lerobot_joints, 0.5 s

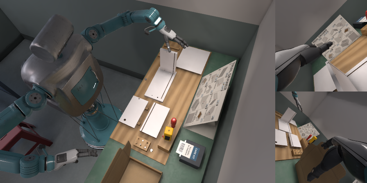R joints 64 108 -56 122 141 -33 -49, 416 -356 308, 32 28 -91, 68 59 42, 96, tips 15 -12 123, 21 106 124, 4 106 125. L joints 45 72 -13 107 67 -77 21, 516 441 295, 14 0 -99, -99 0 -14, 59, tips 85 -71 89, 26 -139 101, 4 -150 105. Torso joints 305. Base. Camera 800 -371 1172, -32 42 -85, 89 45 -11
{"right_j1.pos": 63.6, "right_j2.pos": 107.8, "right_j3.pos": -56.2, "right_j4.pos": 121.6, "right_j5.pos": 140.5, "right_j6.pos": -33.3, "right_j7.pos": -48.5, "right_grip.pos": 100, "right_thumb_x.pos": 15.1, "right_thumb_y.pos": -12.1, "right_thumb_z.pos": 123.1, "right_index_x.pos": 21.2, "right_index_y.pos": 105.7, "right_index_z.pos": 124.2, "right_middle_x.pos": 4.1, "right_middle_y.pos": 106.4, "right_middle_z.pos": 125.3, "left_j1.pos": 45.5, "left_j2.pos": 72.5, "left_j3.pos": -13.5, "left_j4.pos": 107.0, "left_j5.pos": 66.6, "left_j6.pos": -76.5, "left_j7.pos": 21.1, "left_grip.pos": 61, "left_thumb_x.pos": 85.1, "left_thumb_y.pos": -70.5, "left_thumb_z.pos": 88.9, "left_index_x.pos": 25.6, "left_index_y.pos": -139.1, "left_index_z.pos": 101.3, "left_middle_x.pos": 4.2, "left_middle_y.pos": -150.0, "left_middle_z.pos": 104.7, "t1.pos": 304.6, "forward.pos": 0.0, "left.pos": 0.0, "turn_left.pos": 0.0}

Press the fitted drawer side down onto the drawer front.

{"right_j1.pos": 63.6, "right_j2.pos": 107.8, "right_j3.pos": -56.2, "right_j4.pos": 121.6, "right_j5.pos": 140.5, "right_j6.pos": -33.3, "right_j7.pos": -48.5, "right_grip.pos": 100, "right_thumb_x.pos": 15.0, "right_thumb_y.pos": -12.0, "right_thumb_z.pos": 123.1, "right_index_x.pos": 21.2, "right_index_y.pos": 105.6, "right_index_z.pos": 124.3, "right_middle_x.pos": 4.0, "right_middle_y.pos": 106.3, "right_middle_z.pos": 125.3, "left_j1.pos": 45.4, "left_j2.pos": 72.5, "left_j3.pos": -13.4, "left_j4.pos": 107.0, "left_j5.pos": 66.6, "left_j6.pos": -76.5, "left_j7.pos": 21.1, "left_grip.pos": 0, "left_thumb_x.pos": 46.9, "left_thumb_y.pos": -69.2, "left_thumb_z.pos": 89.4, "left_index_x.pos": 17.0, "left_index_y.pos": -66.0, "left_index_z.pos": 127.5, "left_middle_x.pos": 4.6, "left_middle_y.pos": -58.6, "left_middle_z.pos": 105.2, "t1.pos": 304.7, "forward.pos": -0.1, "left.pos": 0.1, "turn_left.pos": 0.0}
